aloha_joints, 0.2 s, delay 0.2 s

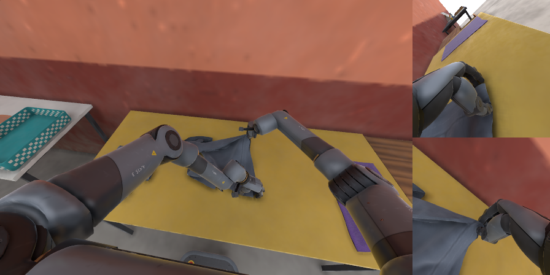R joints 51 32 -49 52 -140 47 -148, 716 -140 332, 0 -1 -100, 100 1 0, 0, tips 18 46 120, 25 59 124, 6 57 124, -13 53 121. L joints 74 5 -130 65 39 4 50, 448 -159 205, 0 1 -100, -8 100 1, 58, tips 17 -9 123, 27 -83 125, 6 -83 124, -16 -83 121. Torso joints 821. Base. Head 9 49. Camera 127 12 963, 65 10 -75, 15 -99 0
[1.293, 0.080, -2.261, 1.127, 0.685, 0.070, 0.879, 0.60, 0.017, -0.009, 0.123, 0.027, -0.083, 0.125, 0.006, -0.083, 0.124, -0.016, -0.083, 0.121, 0.899, 0.550, -0.849, 0.913, -2.441, 0.816, -2.589, 0.00, 0.018, 0.046, 0.120, 0.025, 0.059, 0.124, 0.006, 0.057, 0.124, -0.013, 0.053, 0.121, 0.821, 0.000, 0.000, 0.000, 0.151, 0.850]

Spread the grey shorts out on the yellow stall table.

[1.283, 0.075, -2.265, 1.112, 0.686, 0.076, 0.876, 0.24, 0.018, -0.037, 0.119, 0.026, -0.068, 0.123, 0.006, -0.076, 0.123, -0.016, -0.077, 0.121, 0.900, 0.548, -0.848, 0.906, -2.439, 0.814, -2.593, 0.00, 0.021, 0.064, 0.111, 0.024, 0.042, 0.117, 0.006, 0.049, 0.120, -0.013, 0.052, 0.121, 0.821, 0.000, 0.000, 0.001, 0.153, 0.849]
